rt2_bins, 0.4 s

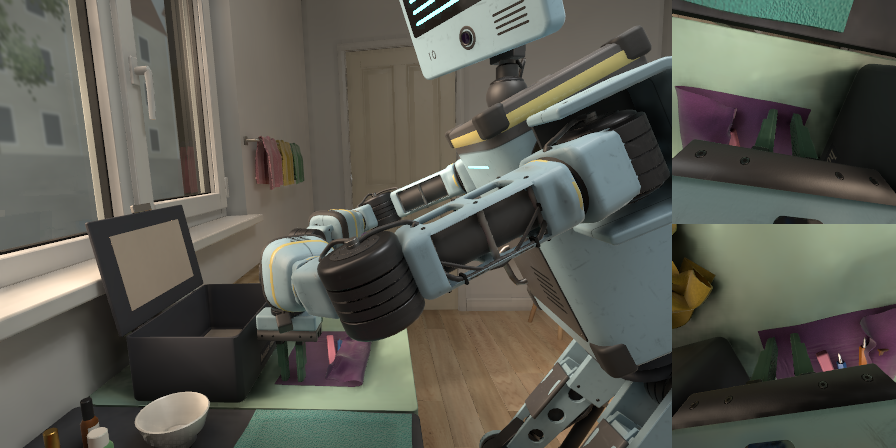R 522 -104 13, 0 0 -100, -100 3 0, 20. L 520 101 13, -1 0 -100, 100 -6 -1, 20. Base. Camera 332 792 389, 13 -98 -14, -99 -13 -5

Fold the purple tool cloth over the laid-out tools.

0 130 128 128 128 128 128 209 129 128 129 128 128 128 209 128 128 128
